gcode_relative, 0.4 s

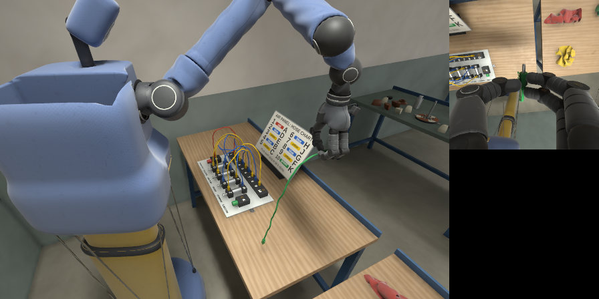R -130 -760 1412, -1 0 -100, -98 -19 1, 5, tips 0 -16 158, 15 12 159, -15 10 160. Base. Camera -715 -431 1847, 82 -1 -57, -3 -100 -2

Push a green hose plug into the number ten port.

G91 G1 X16.5 Y-48.8 Z-80.7 A0.0 B-0.4 C2.4 S0.0
